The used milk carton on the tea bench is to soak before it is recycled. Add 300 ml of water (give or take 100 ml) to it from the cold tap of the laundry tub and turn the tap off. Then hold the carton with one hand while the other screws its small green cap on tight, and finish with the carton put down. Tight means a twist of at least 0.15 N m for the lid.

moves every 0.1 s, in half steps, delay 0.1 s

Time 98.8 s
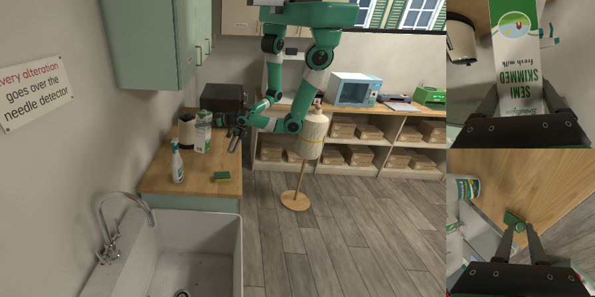C530 R519680547462587468577548541026e585607604 L475631532410531532462484409067e588609498

R526436480519418542500 L581594470456506520500
R525434482520418544500 L585590475458508519500
R528434483521420546500 L590586481460512518500
R528434485521420547500 L596584485459514516500
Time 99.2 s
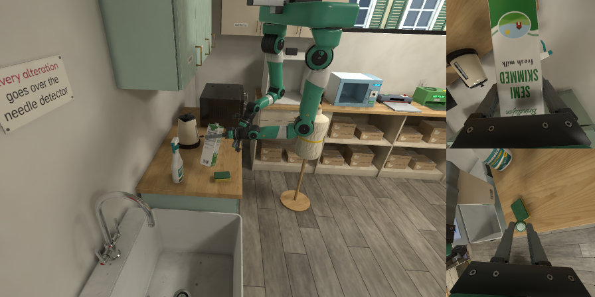C530 R524669544459581459534556576026e590605610 L489648527408527527463457418067e600610495

R529434487524422548500 L601578490461516515500
R529434487524424548500 L605576494463518515500
R530432489523424551500 L596564499468518512500
R530432489523424551500 L577550500474516510500
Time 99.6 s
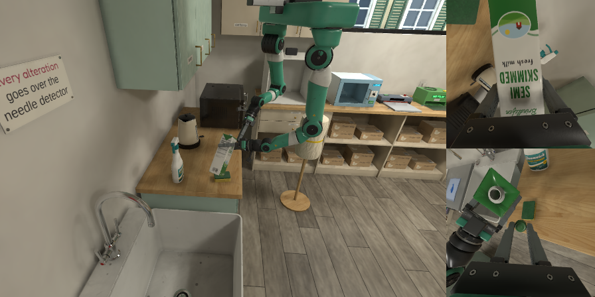C530 R529657541457576450480546587026e593601618 L507662526408524531461436434067e608609492

R529438491520432548500 L551530501483512506500
R523450492515446539500
R515468495510466526500 L508504499
R507484497507482515500 L499500498496500502500
